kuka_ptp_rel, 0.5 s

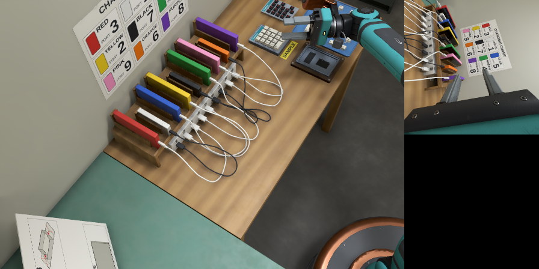R joints 50 9 105 -86 -82 155, 676 -384 233, 85 53 0, 0 0 100, 50. Camera 380 472 1199, 30 -39 -87, -86 -51 -6

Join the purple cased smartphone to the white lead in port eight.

PTP_REL {A1 2.44, A2 -3.03, A3 0.63, A4 -1.20, A5 -2.14, A6 2.55}
